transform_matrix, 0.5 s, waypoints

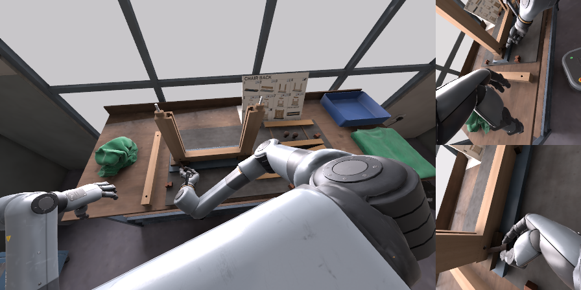R 477 -2 61, 89 33 -32, 4 -74 -67, 4, tips 17 30 123, 24 58 125, 6 45 63, -14 43 56. L 407 317 176, 3 22 -97, -48 86 18, 80, tips 17 1 123, 28 -94 125, 6 -95 125, -17 -95 121. Base. Head -24 55. Camera 116 -30 742, 52 -23 -82, -41 -91 0
right matrix: 0.459 0.040 0.887 0.477 -0.578 -0.745 0.333 -0.002 0.675 -0.666 -0.319 0.061; gripper: 0.004; thumb: 0.017 0.030 0.123; index: 0.024 0.058 0.125; middle: 0.006 0.045 0.063; ring: -0.014 0.043 0.056
left matrix: -0.879 -0.476 0.034 0.407 -0.458 0.860 0.224 0.317 -0.136 0.182 -0.974 0.176; gripper: 0.080; thumb: 0.017 0.001 0.123; index: 0.028 -0.094 0.125; middle: 0.006 -0.095 0.125; ring: -0.017 -0.095 0.121
base: 0.000 0.000 0.000
head: -0.418 0.960

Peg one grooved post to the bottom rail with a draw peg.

right matrix: 0.442 0.024 0.897 0.489 -0.595 -0.740 0.313 -0.007 0.671 -0.672 -0.313 0.060; gripper: 0.000; thumb: 0.020 0.045 0.118; index: 0.023 0.042 0.119; ring: -0.013 0.042 0.057
left matrix: -0.879 -0.476 0.033 0.407 -0.458 0.860 0.224 0.317 -0.135 0.181 -0.974 0.176
base: 0.000 0.000 0.001
